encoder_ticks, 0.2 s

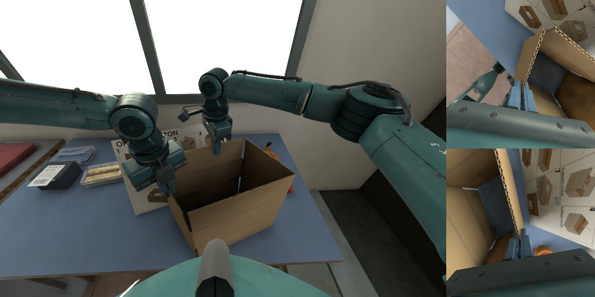R joints 94 10 -91 75 94 -91 -46, 500 5 275, -1 1 -100, 93 37 0, 3. L joints 116 40 -112 125 104 -74 119, 349 124 279, 0 -2 -100, 63 -78 2, 4. Torso joints 432. Base. Head -2 41. Camera 114 -3 618, 75 -3 -66, -4 -100 0
3116,2159,1016,2903,3122,1018,1525,3,3365,2498,778,3473,3228,1204,3403,4,432,0,0,2048,2025,2514

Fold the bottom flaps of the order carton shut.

3114,2176,1013,2898,3115,1013,1495,0,3354,2496,781,3469,3225,1191,3283,0,432,0,0,2048,2025,2514
